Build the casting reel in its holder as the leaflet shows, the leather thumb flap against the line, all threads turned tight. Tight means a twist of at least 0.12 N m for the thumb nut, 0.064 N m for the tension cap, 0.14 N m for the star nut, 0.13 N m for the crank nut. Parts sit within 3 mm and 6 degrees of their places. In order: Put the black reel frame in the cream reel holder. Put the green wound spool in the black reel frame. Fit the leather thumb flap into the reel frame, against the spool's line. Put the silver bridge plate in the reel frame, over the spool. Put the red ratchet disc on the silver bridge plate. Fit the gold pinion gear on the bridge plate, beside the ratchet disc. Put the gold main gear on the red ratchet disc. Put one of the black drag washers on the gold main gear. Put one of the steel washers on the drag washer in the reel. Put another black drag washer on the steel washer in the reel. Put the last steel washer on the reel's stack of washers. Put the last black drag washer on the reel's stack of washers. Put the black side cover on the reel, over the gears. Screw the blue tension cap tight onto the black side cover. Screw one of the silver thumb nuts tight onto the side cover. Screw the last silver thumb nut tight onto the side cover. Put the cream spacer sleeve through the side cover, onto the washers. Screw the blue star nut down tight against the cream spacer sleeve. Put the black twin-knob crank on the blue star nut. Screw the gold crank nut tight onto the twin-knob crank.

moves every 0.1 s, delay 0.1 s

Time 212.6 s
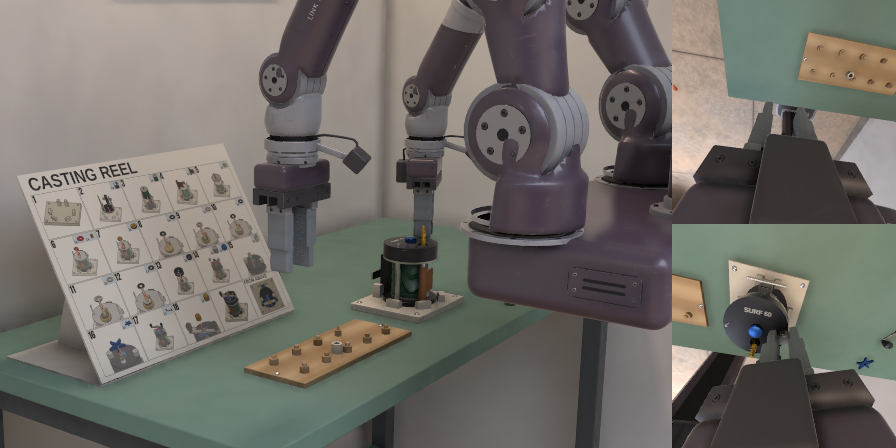C512 R538596676500600500529500596017e568486642 L488583564500600500558500581032e522469540

R501499499501557499500
R501499499500557499500
R501499500500557500500
R501499500500557500500
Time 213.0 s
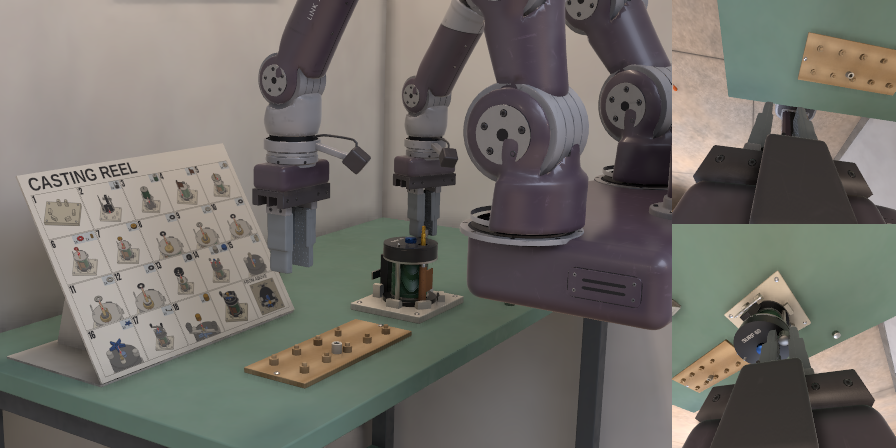C512 R538596676500600500590500543017e568486642 L488583564500600500558500581032e522469540

R501499499501557499500
R501499499501557499500
R501499500500557500500
R501499500500558500500
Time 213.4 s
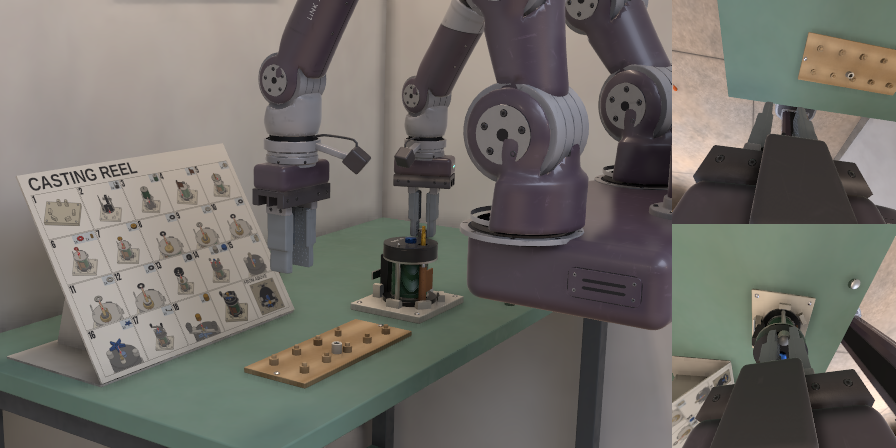C512 R538596676500600500593500463017e568486641 L488583564500600500558500581032e522469540

R501499499500558499500
R501499499501557499500
R501499499500558499500
R501499500500558500500
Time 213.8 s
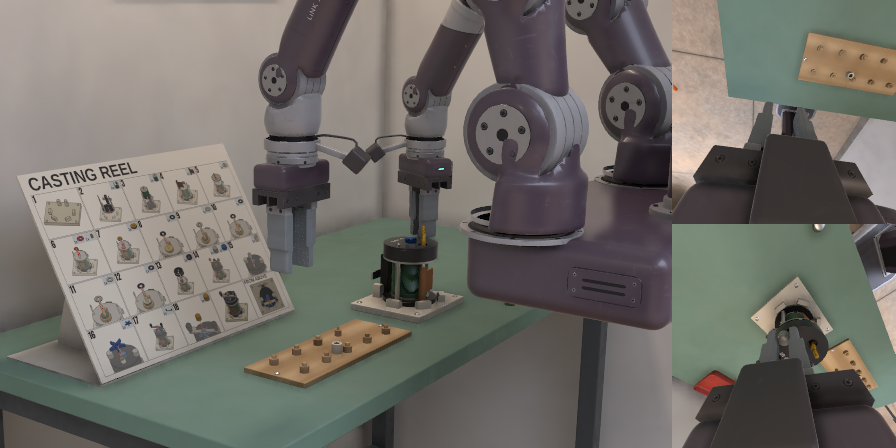C512 R538596676500600500535500406017e568486641 L488583564500600500558500581032e522469540

R501499500500557500500
R501499499501555499500
R501499499501540499500
R501499499500524500510
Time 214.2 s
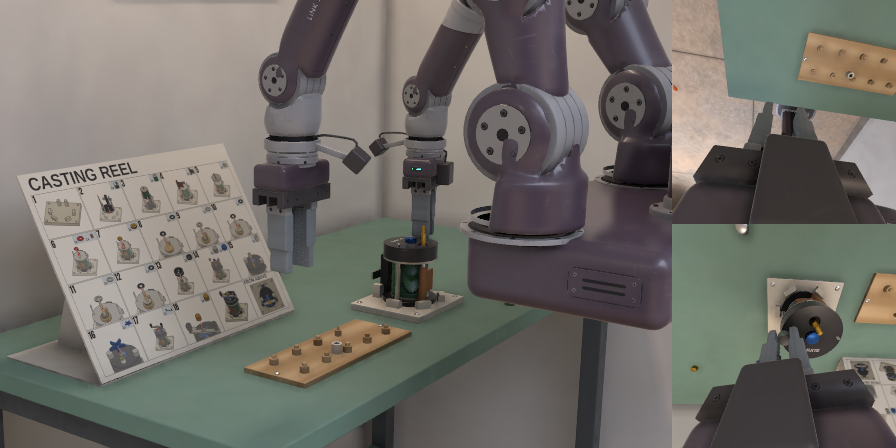C512 R538596676500600500458500409017e568486642 L488583564500600500558500581032e522469540

R501499499500511500506
hold
hold
R500499499500500500500
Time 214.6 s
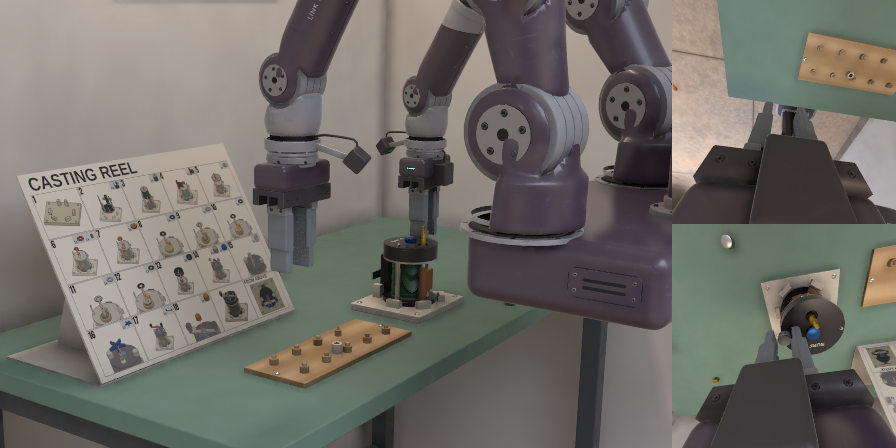C512 R538596676500600500446500416023e568486642 L488583564500600500558500581032e522469540

hold
R501499500
hold
hold
R500499499500477500500
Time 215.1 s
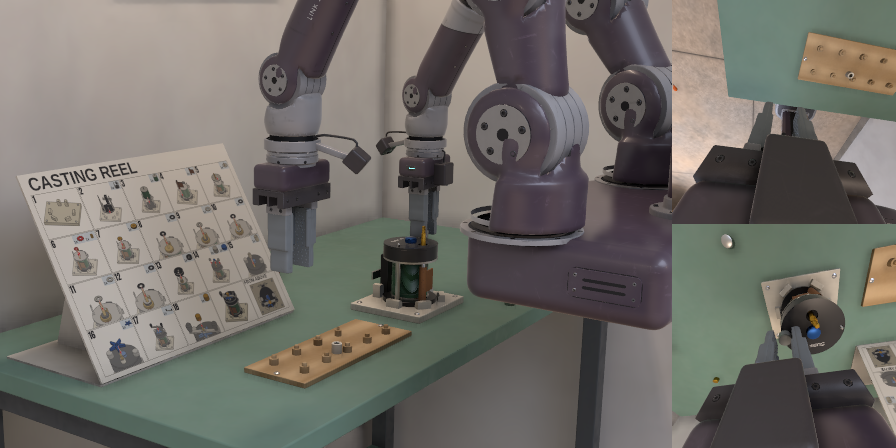C512 R538596676500600500445500416023e568486642 L488583564500600500558500581032e522469540

R500499499500453501500
R501499499500443501500
R501499499500443501500
R501499499500442500500
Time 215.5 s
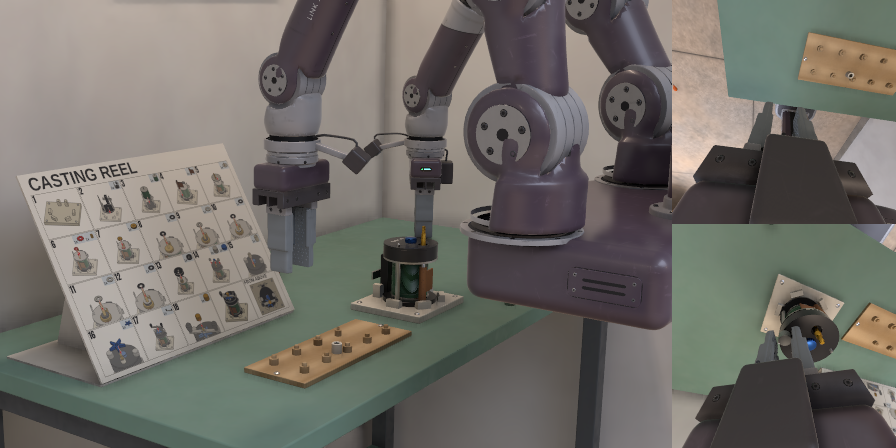C512 R538596676500600500505500400023e568486642 L488583564500600500558500581032e522469540

R501499499500441500500
R501499499500442500500
R500499499500442501500
R500499499499442501500
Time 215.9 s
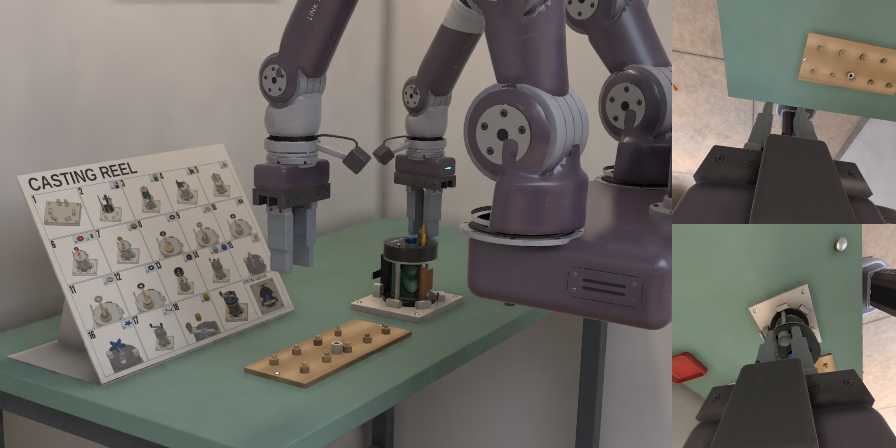C512 R538596676500600500578500438023e568486641 L488583564500600500558500581032e522469540

R501499499499443500500
R501499500500442500500
R501499499500442501500
R500499499500442501500
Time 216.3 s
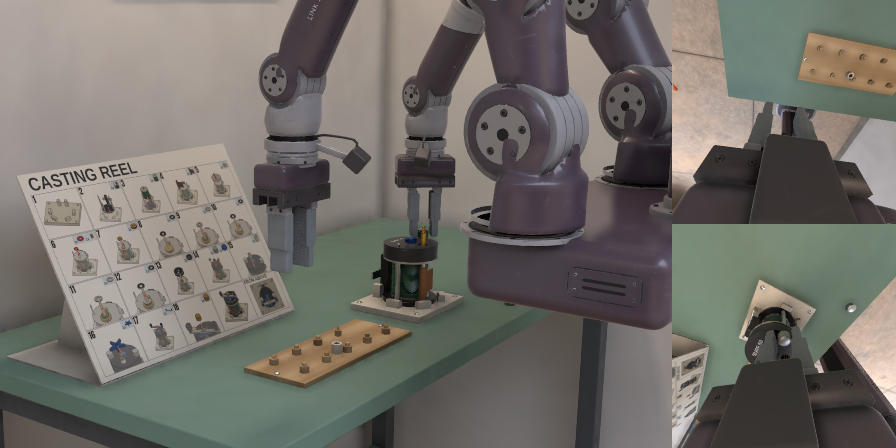C512 R538596676500600500599500516023e568486642 L488583564500600500558500581032e522469540

R501499499500442500500
R501499499500441500500
R500499499500442500500
R500499500500442501500
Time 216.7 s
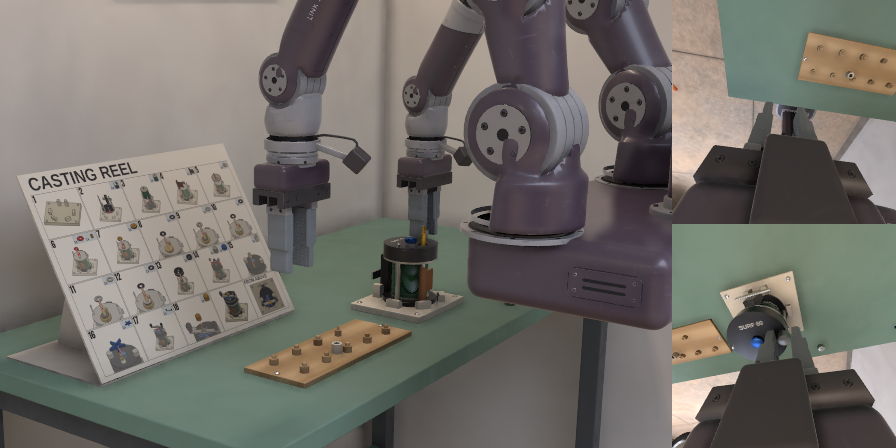C512 R538596676500600500553500584023e568486641 L488583564500600500558500581032e522469540

R501499500500442501500
R501499499500442501500
R501499499500442500500
R500499499500442500500
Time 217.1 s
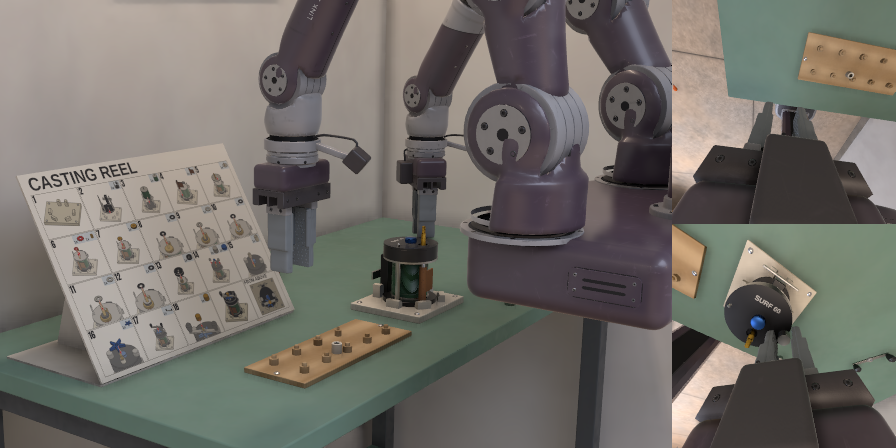C512 R538596676500600500473500596023e568486641 L488583564500600500558500581032e522469540

R500499499500442500500
R501499499500442501500
R501499499500443501500
R501499499500442501500
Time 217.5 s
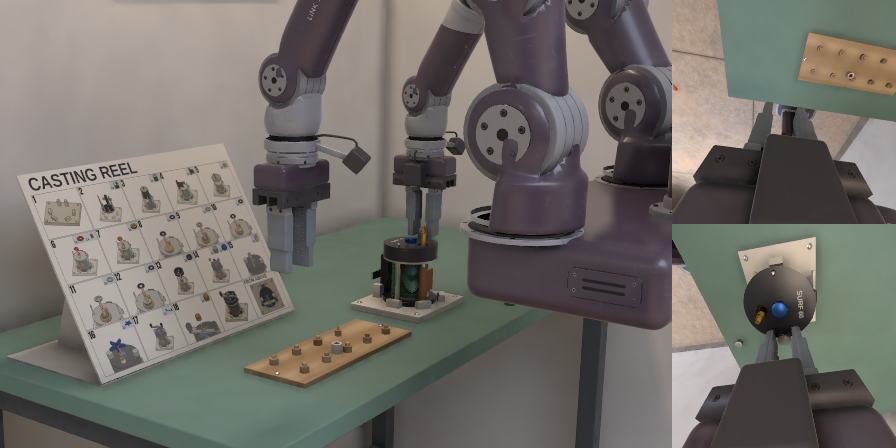C512 R538596676500600500410500544023e568486641 L488583564500600500558500581032e522469540

R500499499500445500500
R500499500500459500500
R500499500500476501489
R501499499500489501500
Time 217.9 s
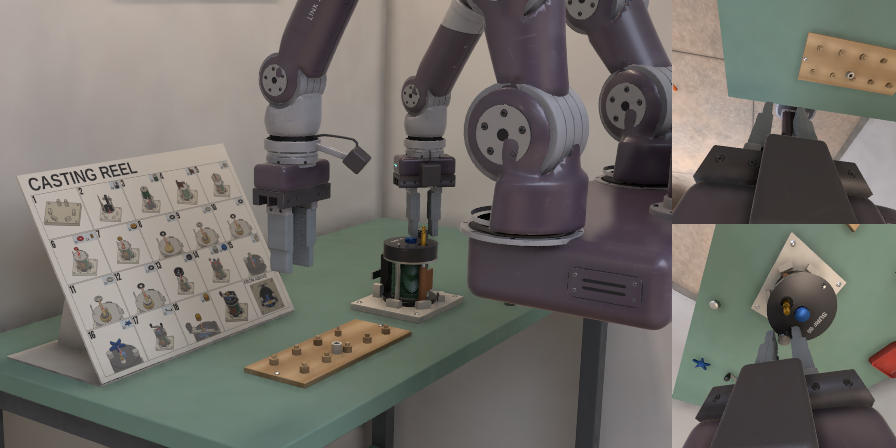C512 R538596676500600500402500478022e568486641 L488583564500600500558500581032e522469540

hold
hold
R501499499500500500493
R501499499500500500504
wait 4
R501499499500523500500
R501499499500547500500
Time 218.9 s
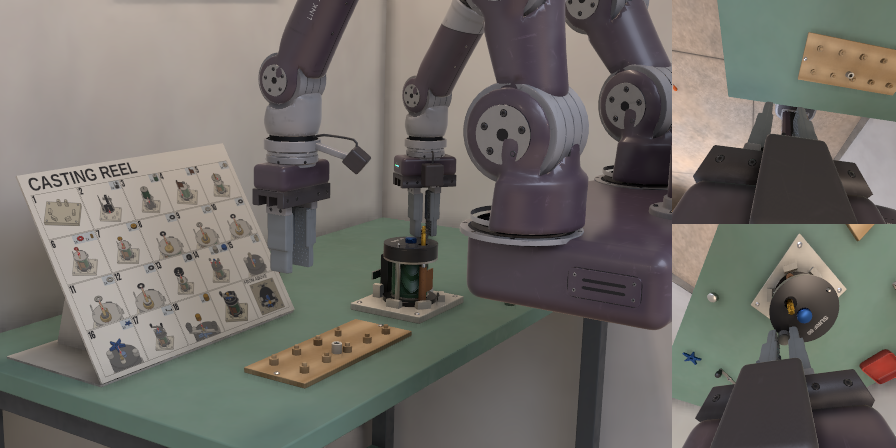C512 R538596676500600500404500472017e568486641 L488583564500600500558500581032e522469540

R501499499500558499500
R501499499500558499500
R501499499500558499500
R500499499500558499500
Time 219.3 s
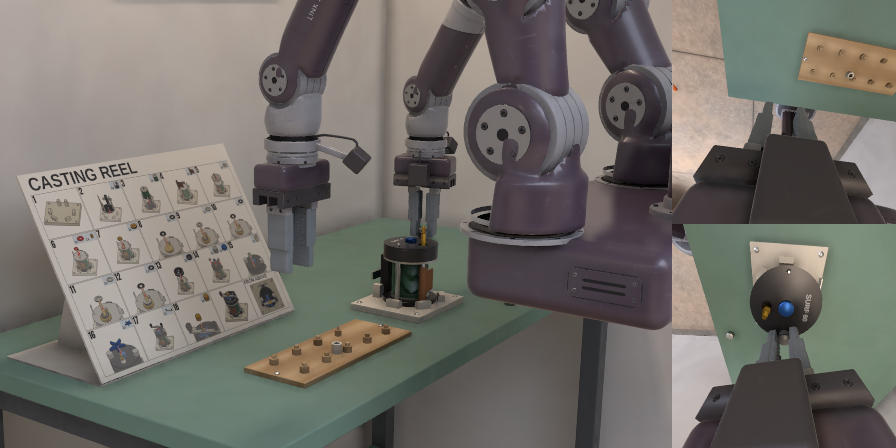C512 R538596676500600500410500544017e568486641 L488583564500600500558500581032e522469540

R500499499500557499500
R500499499500558499500
R500499499500558499500
R500499499500558500500
